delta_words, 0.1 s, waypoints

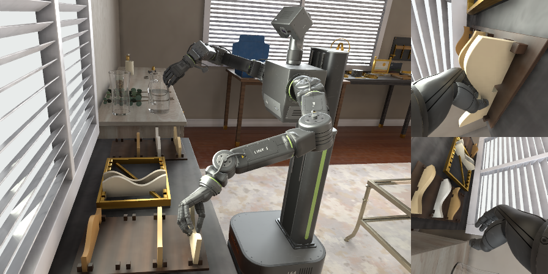R -141 299 1434, -51 82 26, -47 -1 -88, 26, tips 13 20 105, 18 59 106, 4 58 105, -10 59 103, -23 61 92. L -5 530 683, 9 77 -63, 99 0 14, 8, tips 13 -26 105, 18 -46 106, 3 -46 105, -11 -45 102, -23 -42 92. Base. Camera 1331, 2 36 93, 100 -6 0

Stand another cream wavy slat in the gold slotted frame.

R right 0 tipaway 0 open 1t500500500r500500500l500499500 L left 7 up 80 away 23 cw 9 tipright 1 close 8t502483494i499510496m500503499r501503499l500500500 B500500500
